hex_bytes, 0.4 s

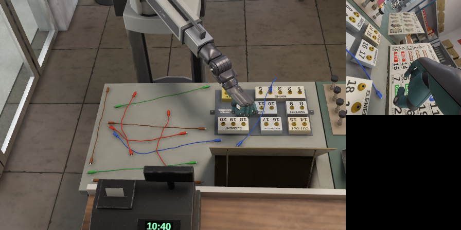R 156 1357 1112, -9 91 -41, 81 -18 -57, 13, tips 17 26 104, 18 70 105, 6 36 87, -9 31 79, -18 32 71. Base. Camera 1484, -7 76 64, 100 9 0

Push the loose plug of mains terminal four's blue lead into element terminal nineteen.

7467CCA8690F58C5BFDD3800800800800800800800800800800800800800800800800800800
